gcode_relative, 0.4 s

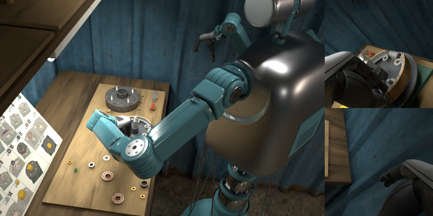R 454 -171 253, 0 0 -100, 100 0 0, 96, tips 15 -12 123, 21 106 124, 4 106 125. L 359 356 81, 1 -18 -98, -42 89 -16, 0, tips 15 -39 124, 22 -53 126, 4 -55 125. Base. Camera -364 869 962, 56 -54 -63, -65 -76 7

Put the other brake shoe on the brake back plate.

T2 G91 G1 X0.5 Y-0.7 Z-5.1
